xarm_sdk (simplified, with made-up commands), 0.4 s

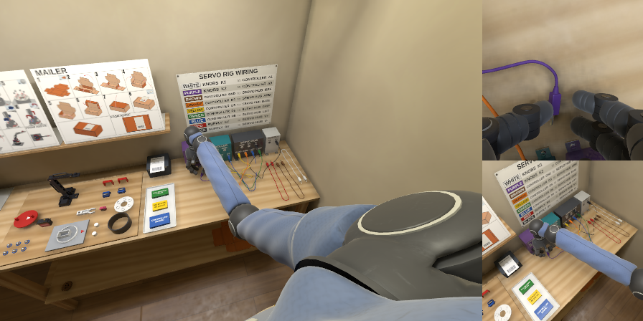R 937 -306 41, 1 0 -100, 62 78 0, 19, tips 0 -22 177, 15 19 178, -15 20 178. Base. Head -34 45. Camera 127 -50 944, 59 -39 -71, -55 -83 0
arm.set_servo_cartesian([937.3, -305.9, 40.7, 179.8, 0.3, 141.3])
arm.set_gripper_position(103)
arm.move_thumb(0.0, -21.6, 176.7)
arm.move_index(15.2, 19.3, 178.0)
arm.move_middle(-15.2, 19.6, 177.9)
base.move(0.0, 0.0, 0.0)
head.move(-33.6, 44.9)

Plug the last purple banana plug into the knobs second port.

arm.set_servo_cartesian([930.1, -315.4, 42.6, 179.8, 0.2, 141.3])
arm.set_gripper_position(100)
arm.move_thumb(0.0, -21.5, 176.5)
arm.move_index(15.2, 19.4, 178.0)
arm.move_middle(-15.2, 20.0, 178.2)
head.move(-33.4, 44.9)
